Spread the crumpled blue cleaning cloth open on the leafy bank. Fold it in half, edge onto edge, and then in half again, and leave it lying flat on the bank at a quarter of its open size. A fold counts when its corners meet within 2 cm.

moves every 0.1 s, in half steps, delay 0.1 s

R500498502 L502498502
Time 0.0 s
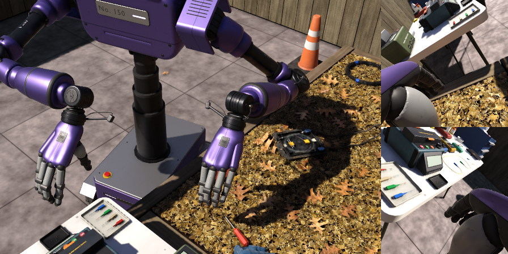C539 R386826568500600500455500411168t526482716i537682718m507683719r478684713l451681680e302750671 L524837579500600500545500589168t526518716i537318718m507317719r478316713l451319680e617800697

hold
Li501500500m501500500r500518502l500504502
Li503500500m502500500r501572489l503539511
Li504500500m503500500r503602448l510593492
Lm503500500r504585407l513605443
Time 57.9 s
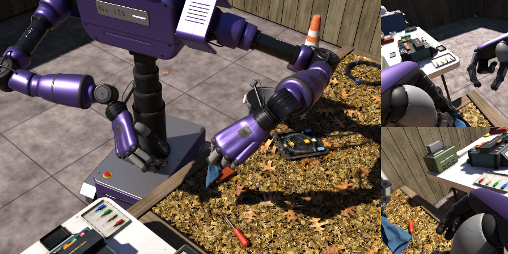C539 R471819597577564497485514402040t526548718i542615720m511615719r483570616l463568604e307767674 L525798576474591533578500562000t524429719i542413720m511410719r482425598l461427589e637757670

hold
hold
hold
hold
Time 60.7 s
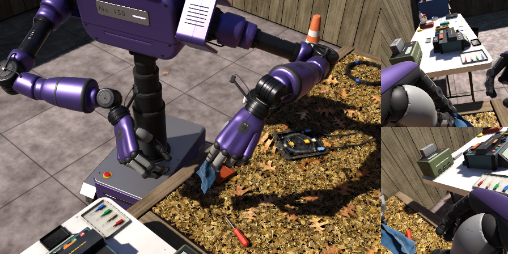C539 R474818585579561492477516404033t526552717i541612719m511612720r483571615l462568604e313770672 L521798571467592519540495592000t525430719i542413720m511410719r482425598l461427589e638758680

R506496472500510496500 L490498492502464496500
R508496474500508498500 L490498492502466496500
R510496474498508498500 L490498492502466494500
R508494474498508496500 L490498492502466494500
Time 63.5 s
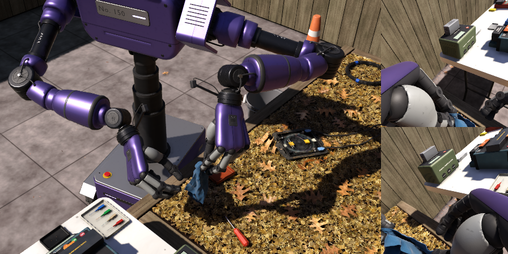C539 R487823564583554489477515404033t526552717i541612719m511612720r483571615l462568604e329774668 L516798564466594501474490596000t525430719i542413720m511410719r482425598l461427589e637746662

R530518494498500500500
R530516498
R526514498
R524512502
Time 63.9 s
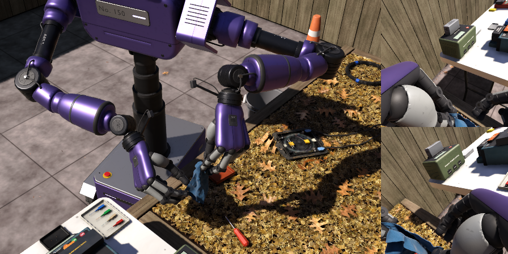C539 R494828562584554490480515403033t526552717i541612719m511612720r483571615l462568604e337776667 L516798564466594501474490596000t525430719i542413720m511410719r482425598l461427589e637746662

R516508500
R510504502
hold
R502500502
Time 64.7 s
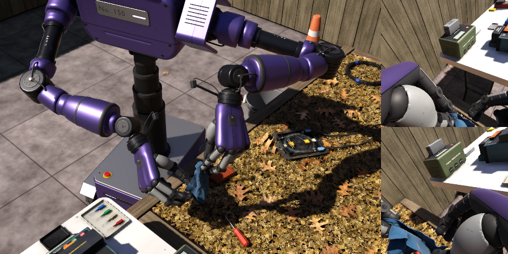C539 R496829562584554489478514403033t526552717i541612719m511612720r483571615l462568604e340778667 L516798564466594501474490596000t525430719i542413720m511410719r482425598l461427589e637746662

R500498506
R502498506i500496500m500494499
R502498508t500503500i500496500m500496500
R502498508i500496500m500496500
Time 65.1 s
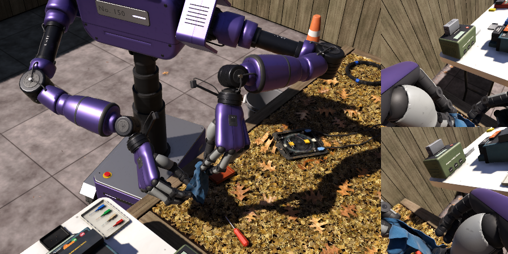C539 R496829562583554489478514403024t527556717i541608719m511605719r483571615l462568604e340778668 L516798564466594501474490596000t525430719i542413720m511410719r482425598l461427589e637746662

R502498508t500503500i500496500m500496500
R504496508t500503500i500496500m500496500
R504496508t500503500i500496500m500496500
R502498508t499503500i500495500m500496500
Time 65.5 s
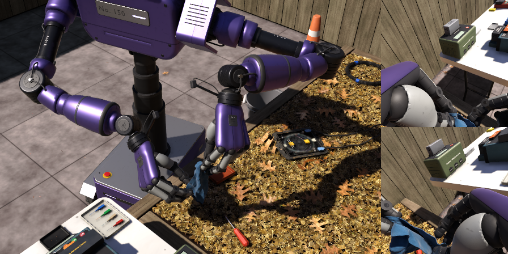C539 R496829564584554489478514403015t527560717i541602719m511600719r483571615l462568604e339779668 L516798564466594501474490596000t525430719i542413720m511410719r482425598l461427589e637746662

Rt499503500i500495500m500496500
R502498506t500503500i500495500m500496500
R502498508t500504500i500495500m500496500
R502498508i500495500m500496500
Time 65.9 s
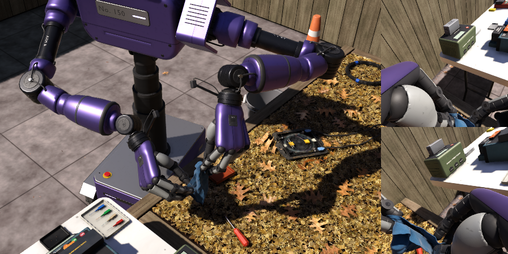C539 R497829564584554489478514403006t526563717i541596719m511595719r483571615l462568604e339779668 L516798564466594501474490596000t525430719i542413720m511410719r482425598l461427589e637746662

R502498506t500504500i500495500m500496500
R502498506t500504500i500495500m500496500
Ri500495499m500496500
Rt500504500m500496500
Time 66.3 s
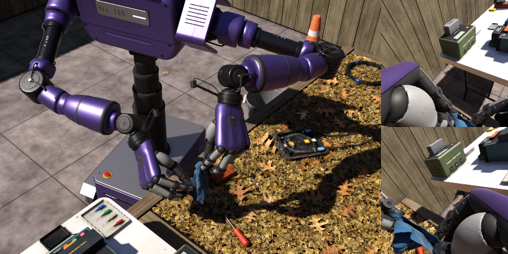C539 R497829565584554489478514403000t526568718i542590720m511590719r483571615l462568604e339780668 L516798564466594501474490596000t525430719i542413720m511410719r482425598l461427589e637746662

Rt500505500i500497500m500497500
hold
Rt500506498i499497499m500496498l501500499
Rt501513496i498494498m499493497r500500496l501501496
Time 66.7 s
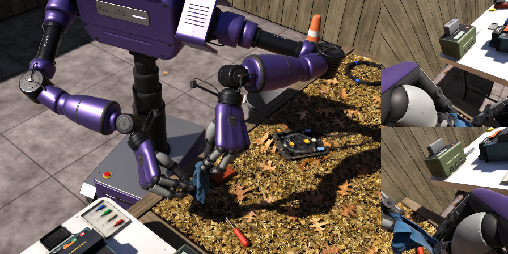C539 R497829565584554489478514403000t526568719i542589720m511590720r483571615l462568604e339780668 L516798564466594501474490596000t525430719i542413720m511410719r482425598l461427589e637746662

Rt502519494i497491497m499490495r500500495l501501495
R500498506t502520493i497491496m499490495r500500495l501501495 L500500504500502500500
R498496510498500504500r500500495l501501496 L500500504500508500500
R494492516498500506500r500501495l501501496 L502504506498516500500
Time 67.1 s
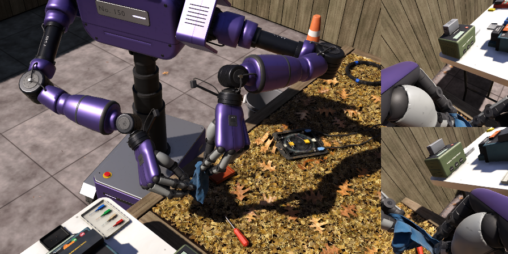C539 R496829566583555489478513403000t526569718i541588720m511589720r483571609l463570598e338780668 L515799564466594502477490597000t525430719i542413720m511410719r482425598l461427589e637746662

R492488522500500510500t502519494r500501495l501501496 L502508506498522502500
R490488528500498512500r500501495l500501496e488478492 L502512508496526502500
R488486534500498514500r499501495l500501496e488494500 L502514508496532502500
R486488536500496514500r499501495l500501496e488494500 L500514508496534504500
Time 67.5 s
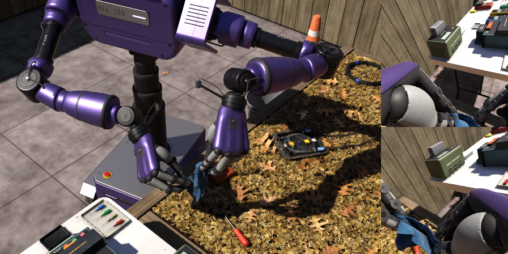C539 R494827570579560488477511403000t526570718i542589720m511590720r483571604l463571593e337777668 L515801565467594507494491599000t524430719i542413720m511410719r482425598l461427589e638749667

R488488536500496514500r499501496l500501497e488482494 L500514508496534504500
R490486534500496514500r500502497l500501497 L502514508496532504500
R490486536502496516500 L502514508496532506500
R492484536502496516500r500503499l500501499 L502514508494532506500
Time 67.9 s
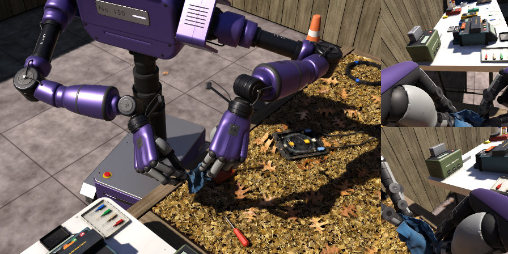C539 R490824577573568487476508403000t526570718i542589720m511590720r483573599l462573589e334775668 L515805567469594514521492598000t524429719i542413720m511410719r482425598l461427589e639751671

R496484536502496516500r499503499 L502514508494534506500e500484484
R498484534500496516500r499502499 L500514508496534504500
R500482532500496516500 L500514506498532504500
R502480532502498516500 L500516508498532504500
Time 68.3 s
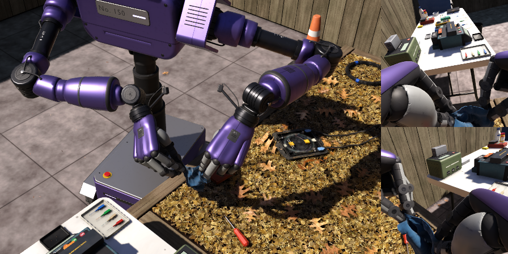C539 R488821584565575487476504403000t526570718i542589720m511590720r482575598l461573589e334769664 L515808569471594520546495588000t524429719i542413720m511410719r482425598l461427589e639751673

R504482532502498518500 L500514508498532506500
R504480534502498518500 L500514508498532506500
R504480534502498516500 L500514506498532504500
R502482530502498514500 L500512506498530504500
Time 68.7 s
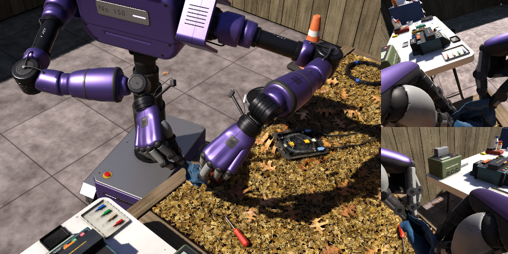C539 R488817591556582487475502403000t526570718i542589720m511590720r482575598l461573589e337761661 L515812570475593527568497573000t524429719i542413719m511409719r482425598l461427589e638750668

R502486526500498514500 L500510506498526504500e492468446
R504488520500498510500 L500506506498518504500e492470452
R504492514502498506500 L500504506500510502500
R502496508502498504500 L502502504500504500500
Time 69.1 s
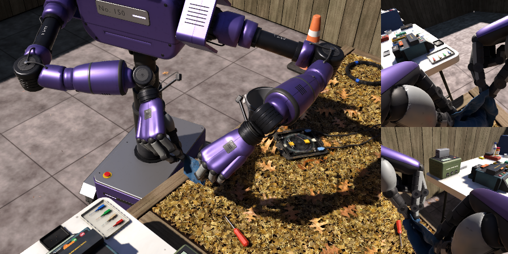C539 R488815595550586487475499403000t526570718i542589720m511590720r482575598l461573589e341755658 L515814572478593530580500560000t523429719i541413719m511409719r482425598l461427589e637747662

L500498502
hold
hold
hold
